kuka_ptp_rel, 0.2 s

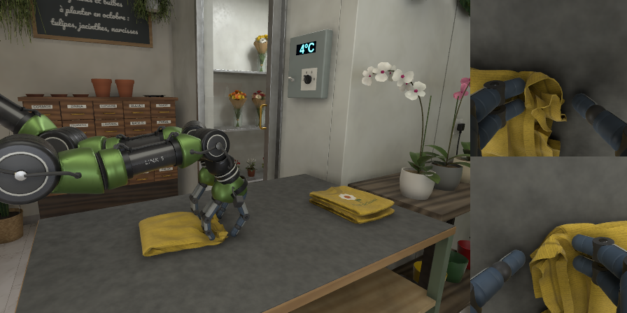R joints -15 50 47 -4 -66 -167, 753 -36 821, -15 4 -99, -99 -7 15, 46, tips 0 -32 145, 12 31 147, -12 31 147. L joints -11 46 55 -5 -70 -164, 746 84 822, -15 -6 -99, 99 4 -15, 46, tips 0 32 145, 12 -31 147, -12 -31 147. Torso joints 515. Base. Camera 571 -671 1166, 31 93 -22, 95 -32 1

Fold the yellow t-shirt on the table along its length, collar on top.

R: GRIP(39.7)
R: SET_thumb({thumb_x 0.0, thumb_y 4.5, thumb_z 0.8})
R: SET_index({index_x 0.0, index_y -5.1, index_z 0.0})
R: SET_middle({middle_x 0.0, middle_y -5.1, middle_z 0.0})
L: GRIP(37.7)
L: SET_thumb({thumb_x 0.0, thumb_y -5.6, thumb_z 0.4})
L: SET_index({index_x 0.0, index_y 5.6, index_z -0.2})
L: SET_middle({middle_x 0.0, middle_y 5.6, middle_z -0.3})
